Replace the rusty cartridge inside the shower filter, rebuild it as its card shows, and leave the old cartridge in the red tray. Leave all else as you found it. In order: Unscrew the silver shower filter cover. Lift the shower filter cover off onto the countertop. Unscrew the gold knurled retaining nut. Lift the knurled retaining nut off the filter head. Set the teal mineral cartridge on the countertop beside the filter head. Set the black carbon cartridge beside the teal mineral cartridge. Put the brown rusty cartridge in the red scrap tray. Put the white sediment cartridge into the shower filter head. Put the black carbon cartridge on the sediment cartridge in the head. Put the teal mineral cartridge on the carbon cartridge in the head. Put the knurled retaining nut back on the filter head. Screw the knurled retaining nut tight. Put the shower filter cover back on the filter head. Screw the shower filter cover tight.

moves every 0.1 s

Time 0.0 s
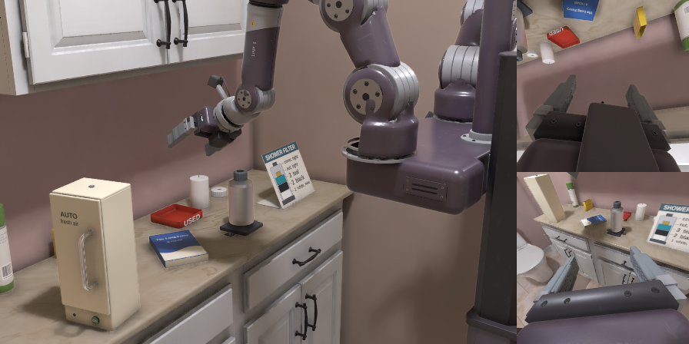C517 R577601610406533499496492600094e648521636 L457577576433556549427466441094e512480535

R500499499 L500499499
R497499503501500499500 L501500499498502501500
R493499509503501497500 L503500500494505503500
R486498520505503494500 L506502502489510506500
R479497531507505491496 L509503504483516509500
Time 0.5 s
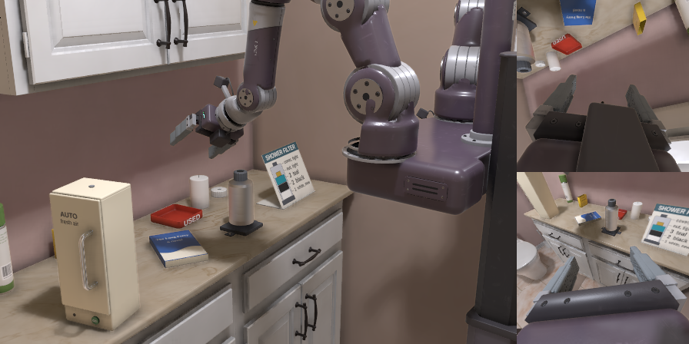C517 R572600616408539503498487599094e639517640 L459578577435558549424454454094e513479536

R477498535509505488500 L511504505479521510500
R479498531510505486497 L512504505477523511497
R484498525510505485500 L513504505478524512500
R490499520509505485500 L513504504479524512500
R493499516508505485500 L514504504479525512500
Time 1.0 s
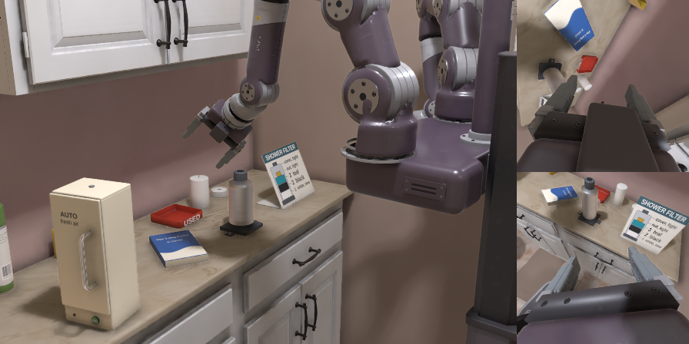C517 R563600630420558517500471596089e609501639 L465580581443566549427432507091e516478537

R495499513508505485500 L514504505479526511500
R496499511508505485500 L513504505479526511500
R497499509507504485497 L513504505480526512497
R498499507506503486500 L513503505481526511500
R499499506504503486500 L513503505482527511500
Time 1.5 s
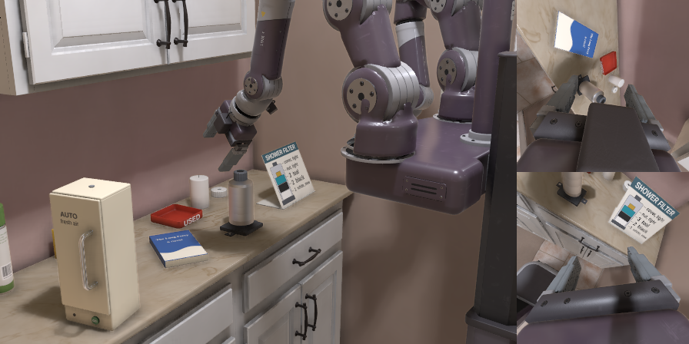C517 R560600636442575532497458591086e591490627 L472583585453575547465435568088e518476539

R500499506503503485500 L514503505482528511500
R500499505501503485500 L514504504482528511500
R500499505499502485500 L513504505483529511500
R500499504497501486497 L513504505484529510496
R500498503495500486500 L513504505484529510500
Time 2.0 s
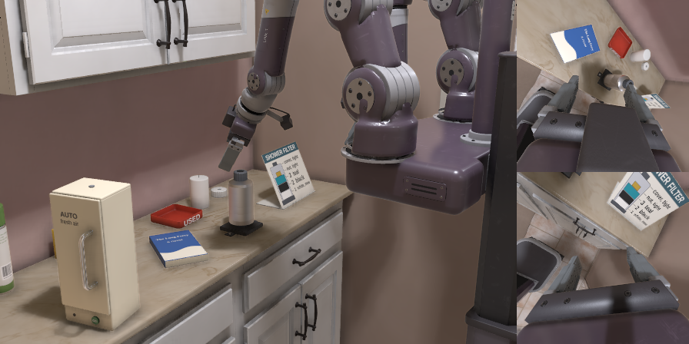C517 R560600639466588533488461591083e583482617 L479586588462581544520461590084e521476541

R500498501493500487500 L513503505485529510500
R500498500492500489500 L514503504485530510500
R501498499490499490500 L514503504486530510500
R501498500489499490500 L513503505486530509500
R502499500490499490497 L513503505487531509500
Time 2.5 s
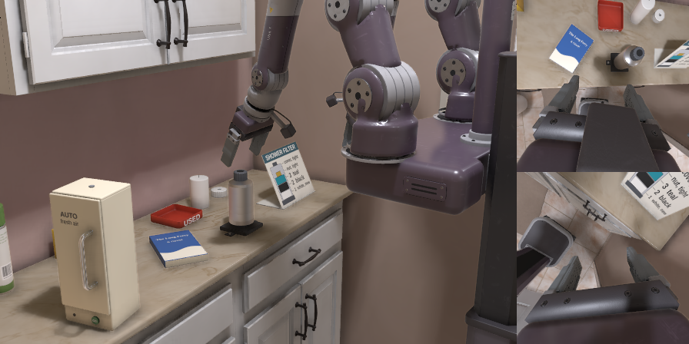C517 R560600640485597517481481596083e581478614 L486588591470587539572494569084e523476543

R502499499490500492500 L513503505487531509497
R501498498491500494500 L513504504488531509500
R500498497491499497500 L513504505488531508500
R500498497491499501500 L513503504488532508500
R500499497492499505500 L513503504489532508495
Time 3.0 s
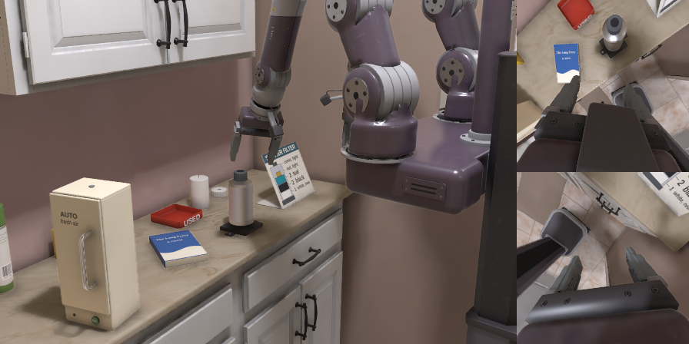C517 R560599639491600499479499598080e581479617 L493590594478592534597518515079e524477546

R499499497494499508500 L514503505489532507497
R498499497497499509500 L514503505490532507500
R499499497498499510497 L513503504491532507500
R499499497498500510497 L513503504491533506500
R499499497498500510500 L513504504491533505500
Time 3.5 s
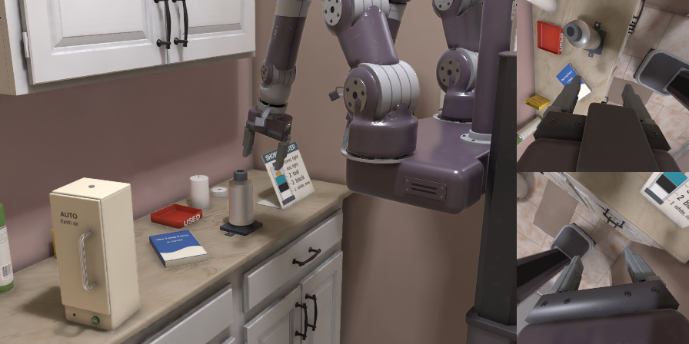C517 R559599638474596493478501597077e588481618 L500592598484595527584527452078e526478551

R498499497499500510500 L513504504491533505500
R498499497499500511500 L513503504492534505497
R499499497498500511500 L512502504492534504500
R499499497498500510500 L512503504492534504500
R499499497499499509500 L512503504493534504500
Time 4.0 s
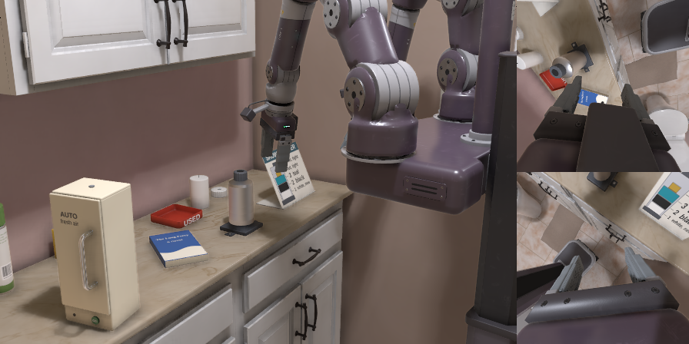C517 R558599637456589489477501597077e594485617 L506595601491598518535520408075e528480555

R499498497499499509500 L512503504494533503500
R499498497499500508500 L512503504494533502500
R500499498499500506500 L512503503494534502497
R500499498499500503500 L512503503494534502500
L512502504494534501500
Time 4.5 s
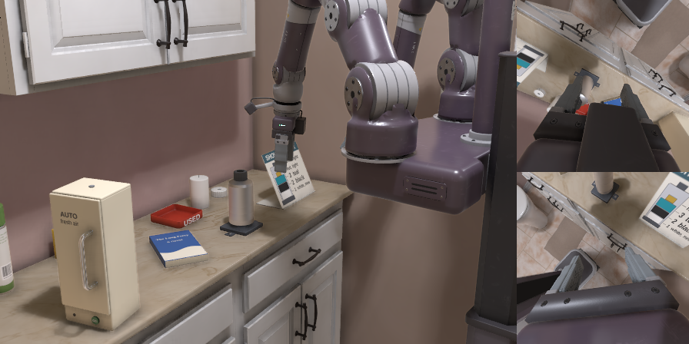C517 R557599636447584487477500597077e598488618 L512596603495599511477509403072e530483559

L512503504495534501500
L511503503495534500500
L511503503495533500500
L511502503496533499500
L509501502497527499500
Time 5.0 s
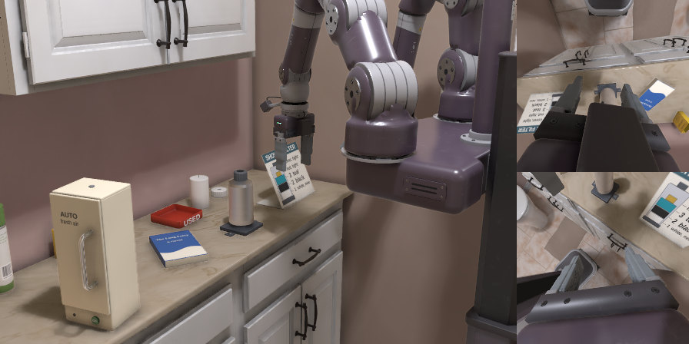C517 R557599636447584487477500597077e598488618 L518598606499600502424501436072e532487564

L506501501498518499500
L503500500499509499500
hold
L500500499500500500500
hold
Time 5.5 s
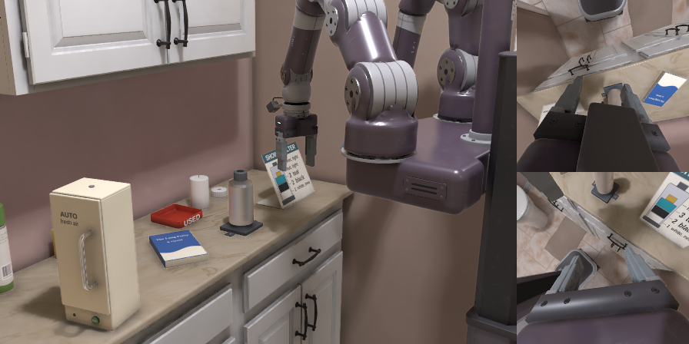C517 R557599636447584487477500597077e598488618 L520599607500600500413500450072e533488565

hold
hold
L500498498
R500498497 L500498497
hold
L501499497
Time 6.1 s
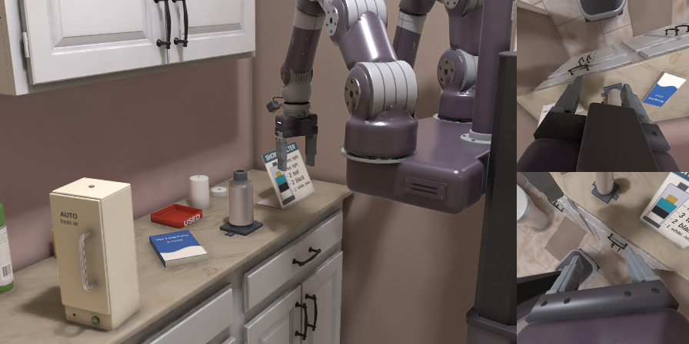C517 R557599636447584487477500597077e598488618 L520599607500600500413500450072e533488565

hold
L500499499
B501500500
B508500501
B521501503
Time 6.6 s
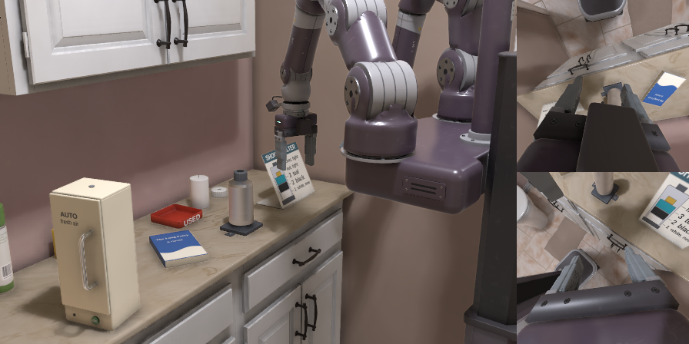C517 R556598637447584487477500597077e597488618 L519598607500600500414500450072e532488566

B535502505
B545503506
R494502503 B551503507
B553503508
B550503508
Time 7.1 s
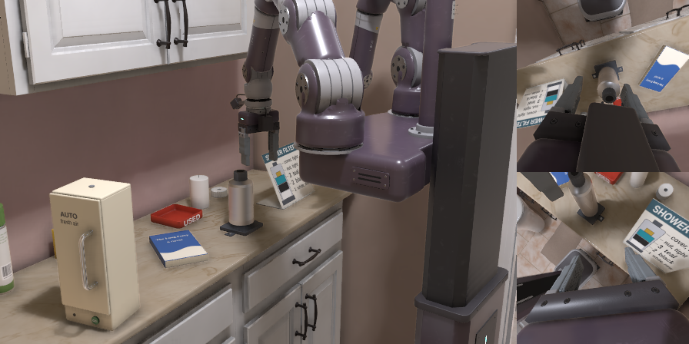C517 R533599650448584486474500597077e575488633 L497599620500600500415500448072e512488578

B544502506
B534502505
B522501503
hold
hold
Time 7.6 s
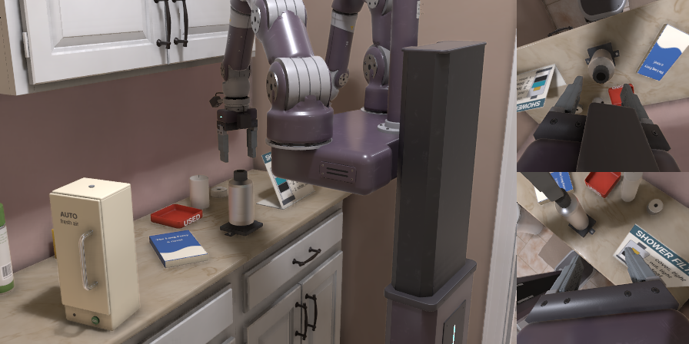C517 R519599659448584485473500596077e561487641 L483599628500600500416500446072e499487586

hold
hold
hold
hold
hold
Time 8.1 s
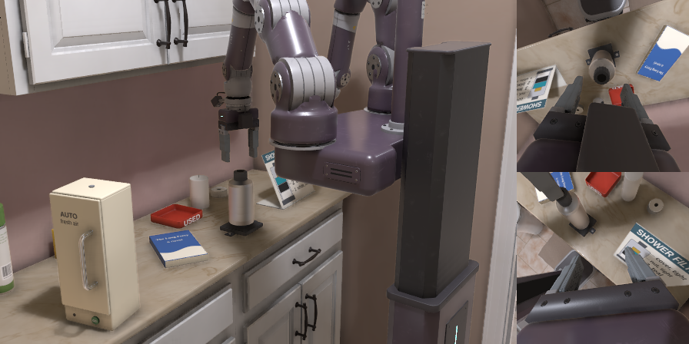C517 R520599658448584485473500596077e561488642 L484599628500600500416500446072e498488586

hold
hold
hold
L501506499500500500492
L500515499500501500484
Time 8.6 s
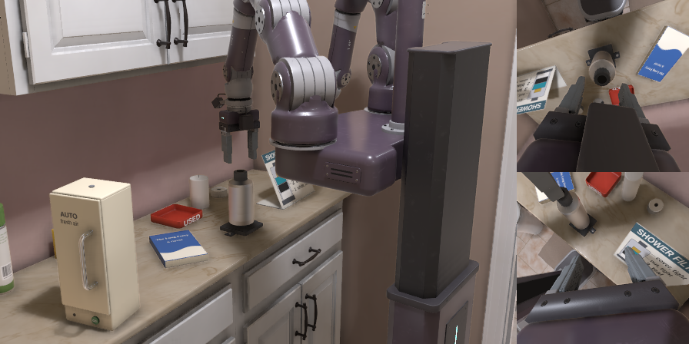C517 R520599658448584485473500596077e561488642 L484601628500600500415500447056e498489587

L501522499
L502526499
L502522498
L501514498
L500506498
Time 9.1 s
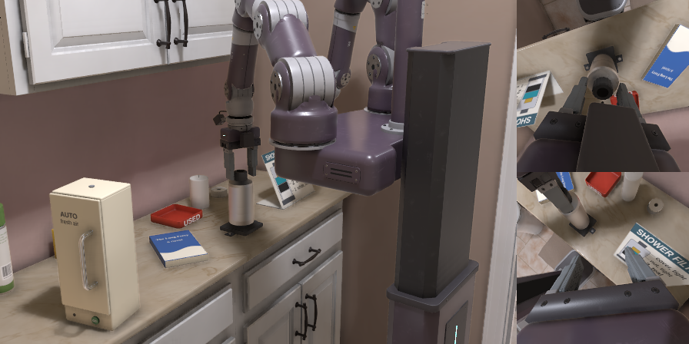C517 R520599658448584485473500596077e561488642 L484611628500600500415500447056e497496592

hold
hold
L500499499501500500474
hold
hold
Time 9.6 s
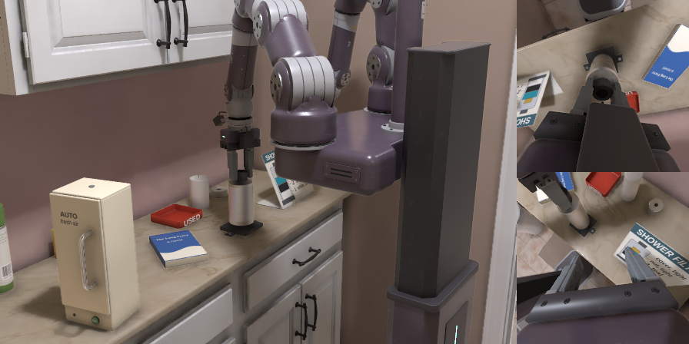C517 R520599658448584485473500596077e561488642 L484612628500600500415500447035e497497592

L501499499500500500500
hold
L501499499500500500494
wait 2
L500499499500477500500
L500499499500454500500
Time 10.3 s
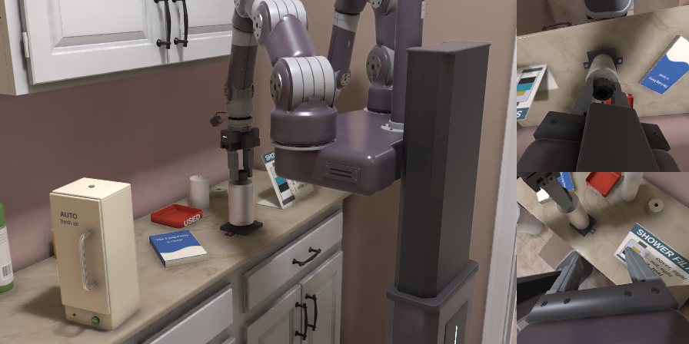C517 R520599658448584485473500596077e561488642 L484612628500600500429500429035e497497592

L500499499500444501500
L500499498500444501500
L499499498499445501500
L499499497499445501500
L499499497499445501500
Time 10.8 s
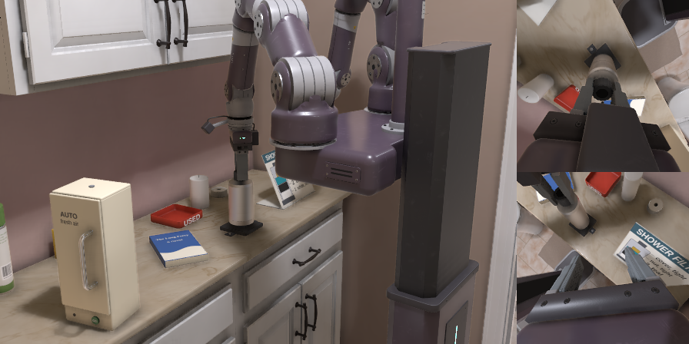C517 R520599659448584485473500596077e561488642 L485612628500600501526501404035e497497592

L499499496499449501500
L499499496499468501500
hold
hold
hold
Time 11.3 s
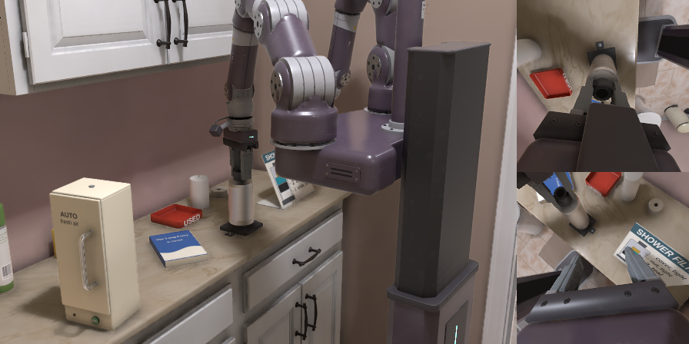C517 R520599658448584485473500596077e561488641 L484612629500600501561501421035e497497591

L500499495498477501500
L499499495498454501500
L500499495498446500500
L500498494498445500500
L500498494498444500500
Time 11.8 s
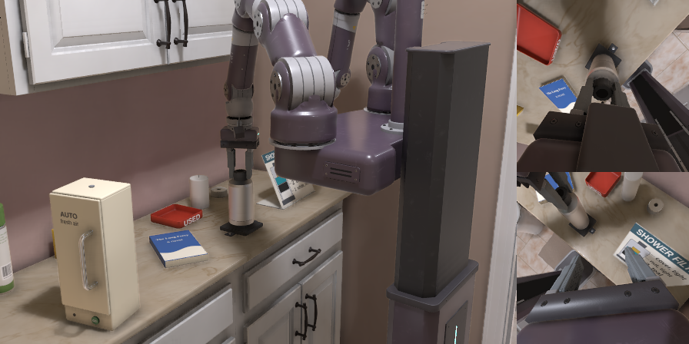C517 R520599659448584485473500596077e561488641 L484612629500600501600500495035e497497591

L501498494498445500500
L502498494498445500500
L502498494498445500500
L502498494498445499500
L503497495498446499500
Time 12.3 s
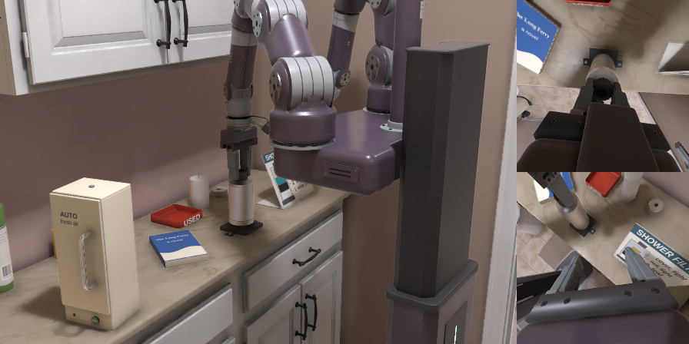C517 R520599658448584485473500596077e561487641 L483612629499600501563500578035e497497591

L503497495498445499500
L503497496499445499500
L504497496499445499500
L504497497499445499500
L504497498499445499500
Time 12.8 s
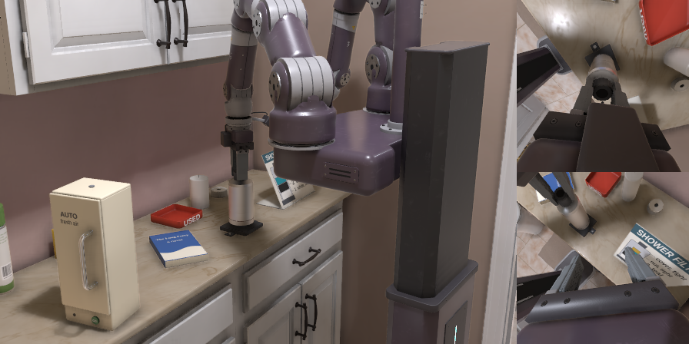C517 R520599658448584485473500596077e561488641 L483612628499600501454499589035e497497591

L503497498499445499500
L503496499499445499500
L503496500500445499500
L502496500500445499500
L502496500500449500500
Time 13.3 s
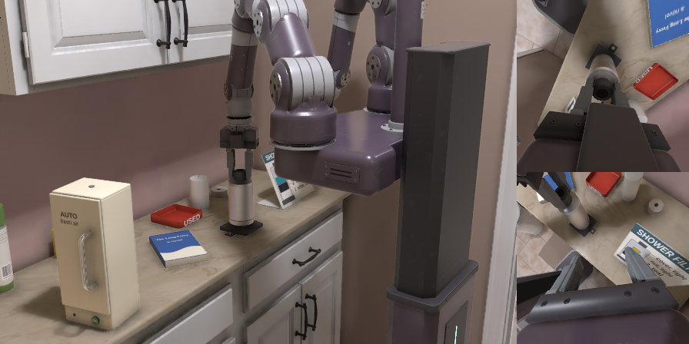C517 R520599658448584485473500596077e561488641 L484611628500600500400500506035e497497591

L501496501500468500500
L501496501500489500500
hold
hold
L500496501500501500514
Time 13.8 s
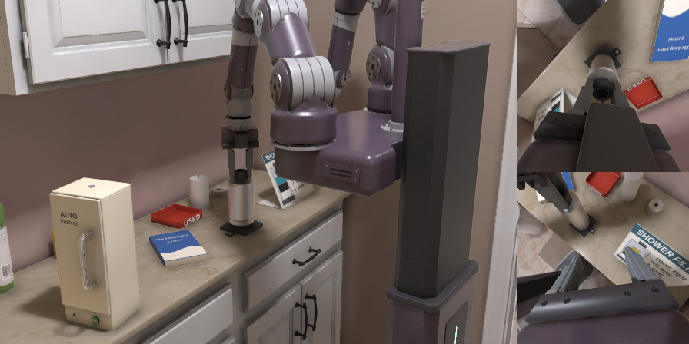C517 R520599658448584485473500596077e561488642 L484611628500600500401500486035e497497591

hold
hold
hold
L500500498500504499500
L500499498500523499500
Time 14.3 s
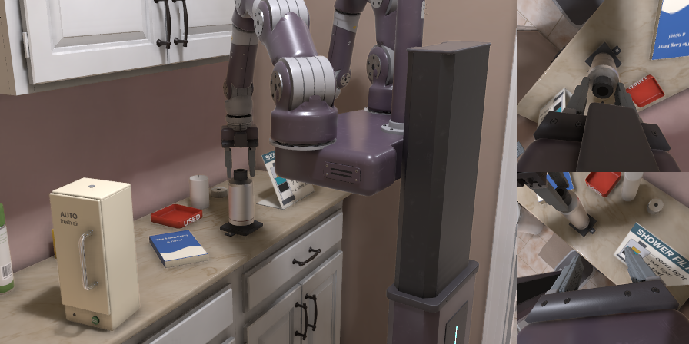C517 R520599658448584485473500596077e561488642 L484611628501600500400501494049e497497591

L500499498500544500500
L501499498500553500500
L501500499500555499500
L500500499500556499500
L500499498501555499500
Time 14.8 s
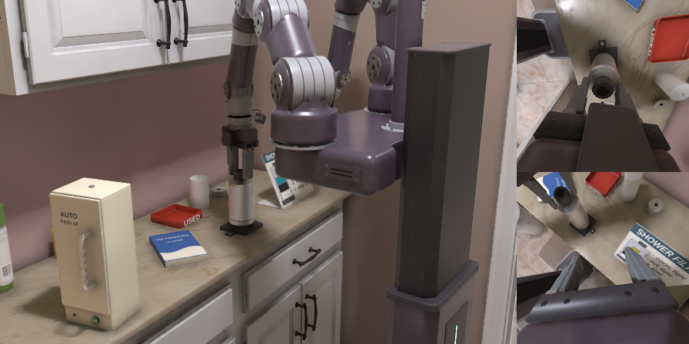C517 R520599658448584485473500596077e561488642 L484611628500600500442501581049e497497591

L500499498501555499500
L500499498500555500500
L500499499500556500500
L500499499500555499500
L500500499500555499500
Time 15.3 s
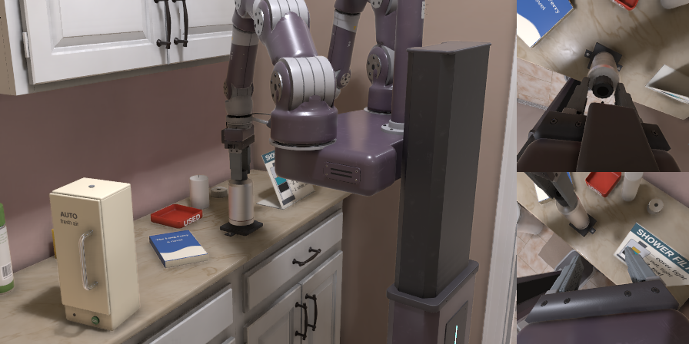C517 R520599658448584485473500596077e561488642 L484611628500600499532501595049e497497591

L500500498501554500500
L500500498501555500500
L500499498500556499500
L500499499500555499500
L500500499500555500500
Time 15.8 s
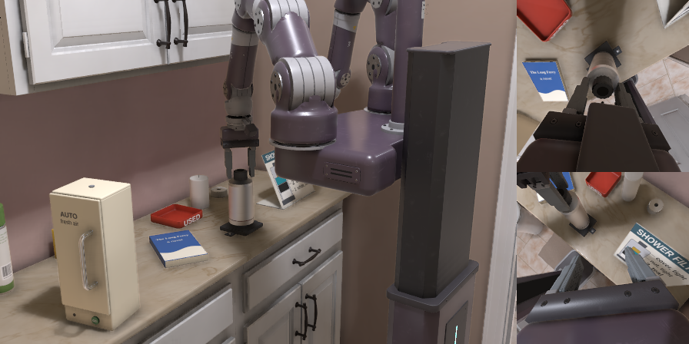C517 R520599658448584485473500596077e561488642 L484611628500600500599500510049e497497591

L501500499500555500500
L501499498500555500500
L500499498500555500500
L500499499501556499500
L500499499501554499500
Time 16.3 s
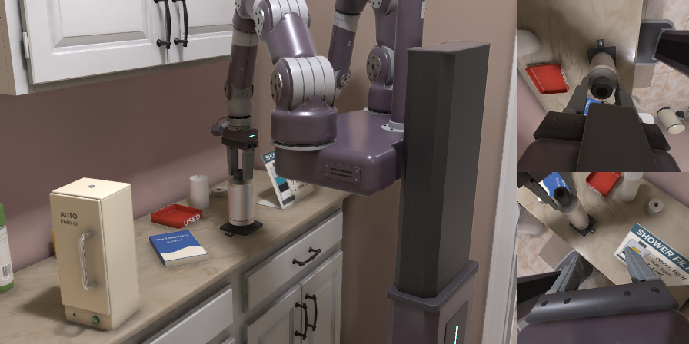C517 R520599658448584485473500596077e561488642 L484611628500600500559500419049e497497591

L500499498500555500500
L500500498500556500500
L500500499500555499500
L500499499501554499500
L500499499501555500500
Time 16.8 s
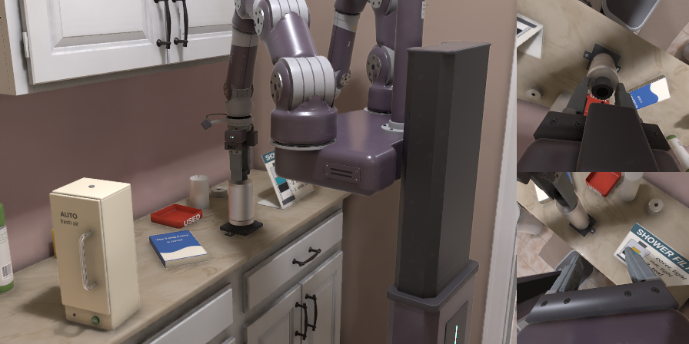C517 R520599658448584485473500596077e561488642 L484611628500600500460500409049e497497590

L500499498501555500500
L500499498500552500500
L500499499500532500500
L501500499500511500500
hold
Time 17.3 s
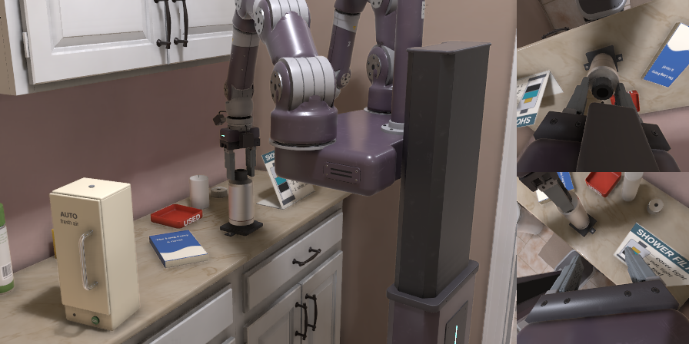C517 R520599658448584485473500596077e561488642 L484612628500600500415500448049e497498591

L500499499500500500481
hold
hold
hold
L500499499501496500494
L500499499501476500500
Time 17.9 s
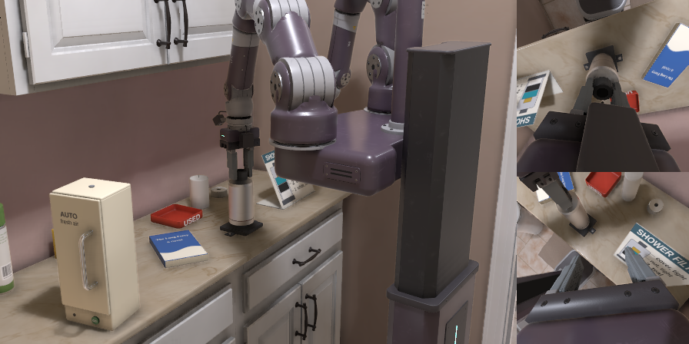C517 R520599658448584485473500596077e561488642 L484612628500600500416500446036e497498591

L500499499500456500500
L500498499500447500500
L500498498500445501500
L500498498500444501500
L500498498500445501500
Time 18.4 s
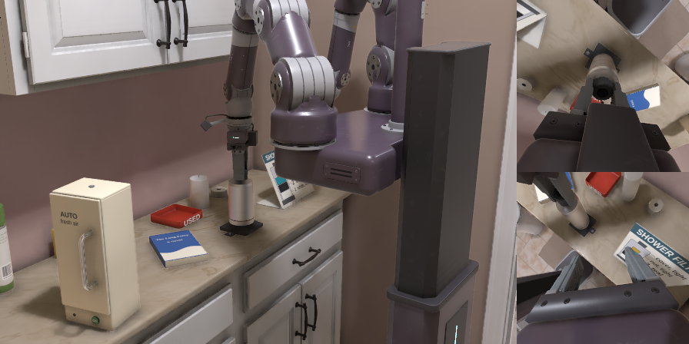C517 R520599658448584485473500596077e561488642 L484612628500600500485500401036e497498590

L500498498499445501500
L500498498499445501500
L500498498499445501500
L500498497499445501500
L500497497498445501500
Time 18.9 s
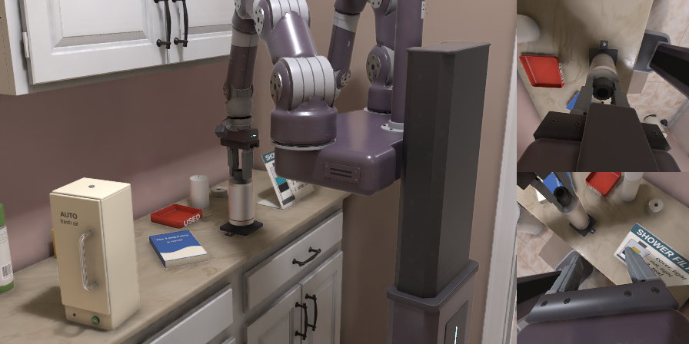C517 R520599658448584485473500596077e561488641 L484611628501600501578500437036e497497590

L500497497498445501500
L500497497498445501500
L500497497498445501500
L501497497498445500500
L501497497498445500500
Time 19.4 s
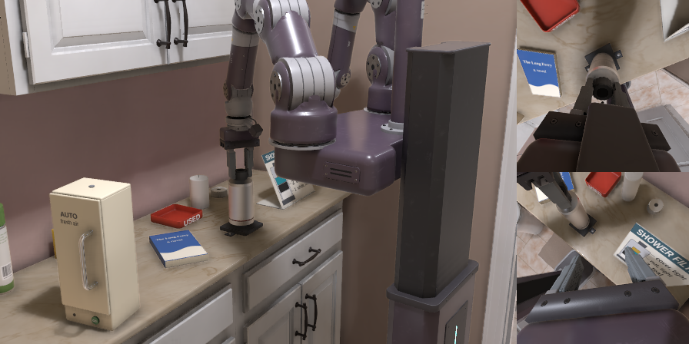C517 R520599658448584485473500596077e561488641 L484611629500600501589500546036e497497590

L501497497498445500500
L501497497498444500500
L501497497498445500500
L501497497498445500500
L501496497498445500500
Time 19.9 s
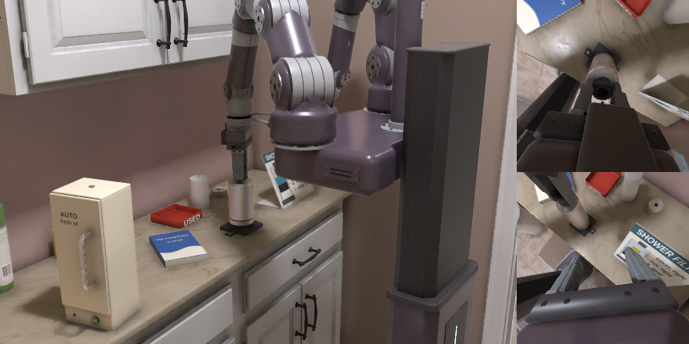C517 R520599658448584485473500596077e561488641 L484611628500600501516499599035e497497590

L501496498498444500500
L501496498499444499500
L501496498499445499500
L501496498499445499500
L501496498499445499500
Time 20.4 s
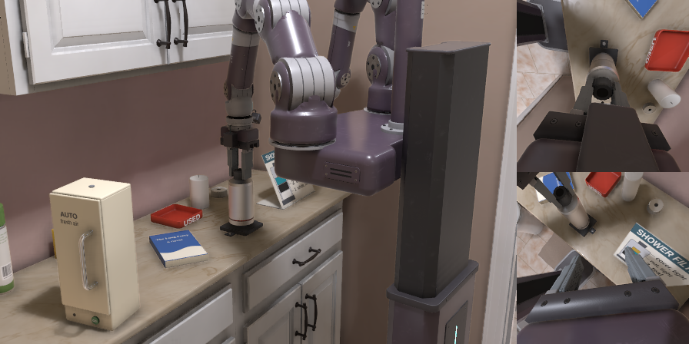C517 R520599658448584485473500596077e561488641 L484611628499600501416499554035e498497590

L501496498499445499500
L501496499499449499500
L501496499499468499500
hold
L501496499499498499500
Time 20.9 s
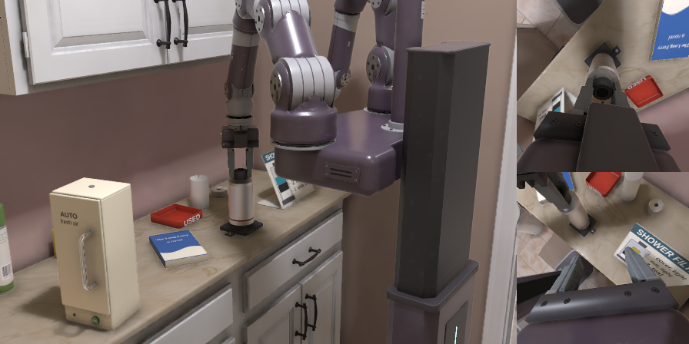C517 R520599658448584485473500596077e561488642 L484611628499600501401499488035e498497590

hold
hold
L501496499500500499514
hold
L501498497499500499500
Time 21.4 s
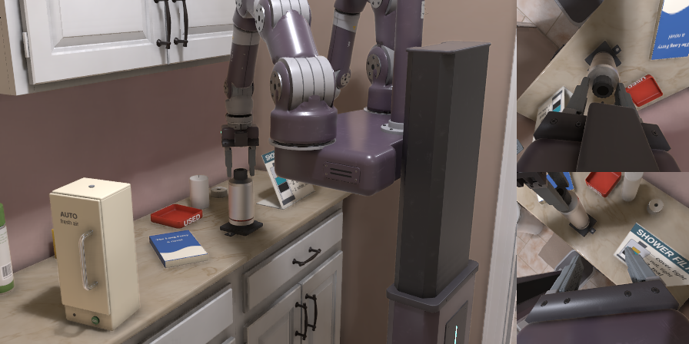C517 R520599658448584485473500596077e561488642 L484610629500600501401500487049e498497589

L500500497
L500500498499504500500
L500500498500523500500
L500499498500544499500
L500499498500553499500
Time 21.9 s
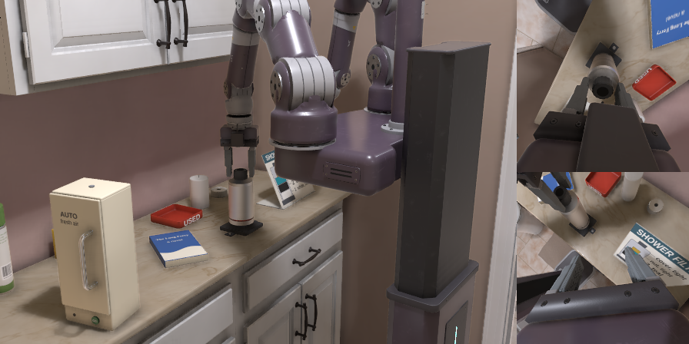C517 R520599658448584485473500596077e561488642 L484610628500600500402500522049e498497590

L500499499501555499500
L500499499501555499500
L500500498500554500500
L500500498500555500500
L501499499500555499500
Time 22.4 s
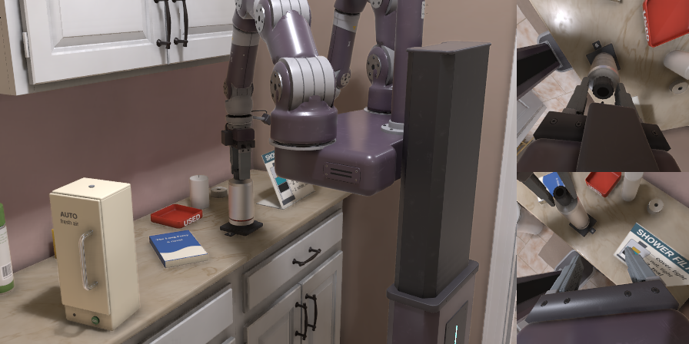C517 R520599658448584485473500596077e561488642 L484611628500600500469500595049e497497590

L500499499500556499500
L500500498501556500500
L500500498501555500500
L500499499500555499500
L500499499500555499500
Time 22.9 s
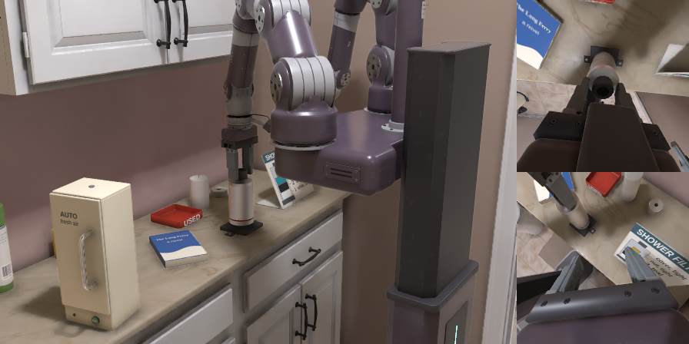C517 R520599658448584485473500596077e561488642 L484611628500600500559500580049e497498590

L500499498500554500500
L500499498500555500500
L501499499500556500500
L500500499500555500500
L500500498500555499500
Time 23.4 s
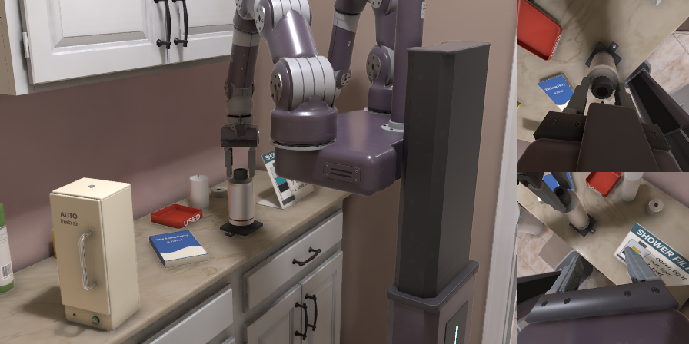C517 R520599658448584485473500596077e561488642 L484611628499600500598500479049e498498590

L500500498500554499500
L500499499501554500500
L500499499501555500500
L501499498500555499500
L501500498500555499500
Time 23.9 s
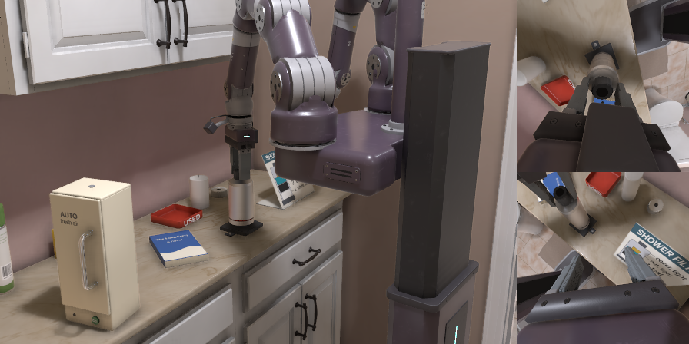C517 R520599658448584485473500596077e561488642 L484611628500600500531500405049e498498590

L500500499500555500500
L500499499501555500500
L500499498501555499500
L500499498500555499500
L500499499500550500500
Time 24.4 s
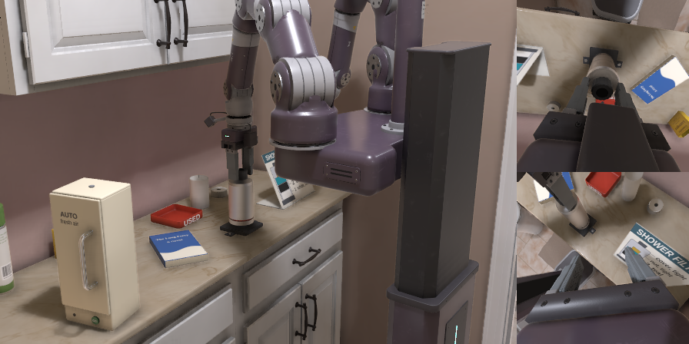C517 R520599658448584485473500596077e561488642 L484611628500600500433500425049e497498589

L500499499501532500500
L500500499501512500500
hold
L500499498500499500481
hold
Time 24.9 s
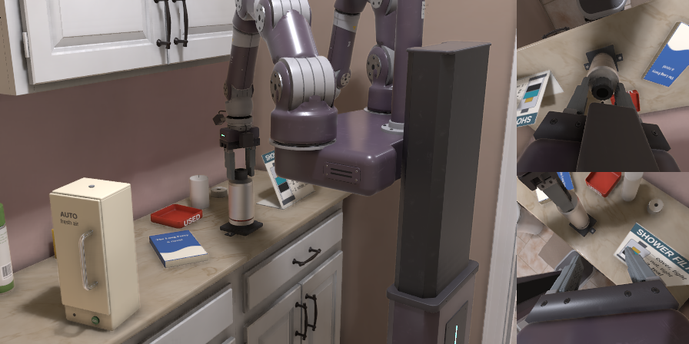C517 R520599658448584485473500596077e561488642 L484611628500600500415500448048e498498589

hold
L500499499500500500500
L500499499500500500494
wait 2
L500499498500477500500
L500498498500453500500
